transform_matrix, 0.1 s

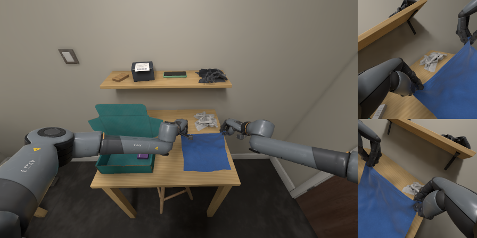R 637 -249 902, 16 26 -95, 92 30 24, 0, tips 16 46 120, 24 54 124, 6 54 124, -13 49 121. L 637 -34 902, 19 -19 -96, -94 23 -24, 0, tips 13 -51 121, 23 -44 122, 6 -57 129, -13 -47 121. Base. Head 0 42. Camera 134 0 1461, 74 0 -67, 0 -100 0
right matrix: -0.345 0.924 0.161 0.637 0.919 0.299 0.256 -0.249 0.189 0.237 -0.953 0.902; gripper: 0.000; thumb: 0.016 0.046 0.120; index: 0.024 0.054 0.124; middle: 0.006 0.054 0.124; ring: -0.013 0.049 0.121
left matrix: -0.267 -0.944 0.194 0.637 -0.954 0.231 -0.190 -0.034 0.134 -0.236 -0.962 0.902; gripper: 0.000; thumb: 0.013 -0.051 0.121; index: 0.023 -0.044 0.122; middle: 0.006 -0.057 0.129; ring: -0.013 -0.047 0.121
base: 0.000 0.000 0.000
head: 0.000 0.734

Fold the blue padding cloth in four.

right matrix: -0.340 0.923 0.180 0.624 0.924 0.293 0.246 -0.249 0.175 0.250 -0.952 0.901; thumb: 0.020 0.063 0.112; index: 0.023 0.039 0.117; middle: 0.006 0.046 0.120; ring: -0.013 0.050 0.121
left matrix: -0.268 -0.942 0.203 0.624 -0.954 0.231 -0.190 -0.034 0.132 -0.244 -0.961 0.900; thumb: 0.020 -0.072 0.110; index: 0.022 -0.034 0.117; middle: 0.006 -0.038 0.119; ring: -0.013 -0.048 0.121
head: -0.002 0.733
